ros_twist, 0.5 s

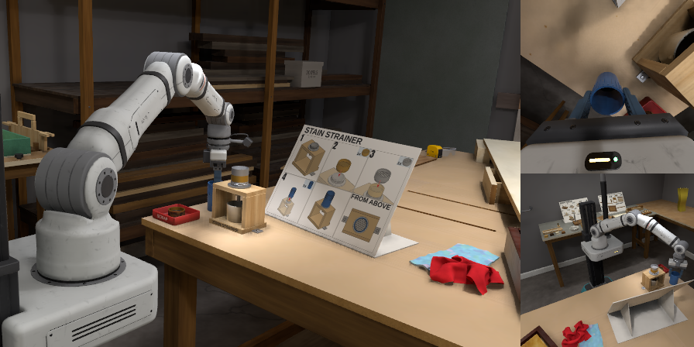R 718 269 71, 0 0 -100, -74 -67 0, 56. Camera -486 -833 506, 77 60 -23, 62 -78 5

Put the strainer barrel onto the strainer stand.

twist: {linear: {x: -0.004, y: -0.003, z: 0.038}, angular: {x: 0.00, y: 0.00, z: 0.09}}
gripper: {position: 0.045}
